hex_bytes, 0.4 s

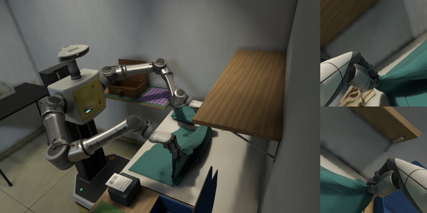R 8 693 714, 41 89 -19, 81 -45 -37, 0, tips 17 41 135, 26 53 135, 7 54 135, -11 51 132. L 219 780 1082, 40 89 -21, -79 45 41, 1, tips 17 -40 135, 26 -55 136, 10 -58 137, -11 -52 132. Base. Camera 904, -5 52 85, 100 10 0

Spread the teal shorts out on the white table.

80D61C8687EE84C76DFFF8008008008008008008008008008008008007FE93480E87F80F80EFFF800800800800800800800800800800800800800800800
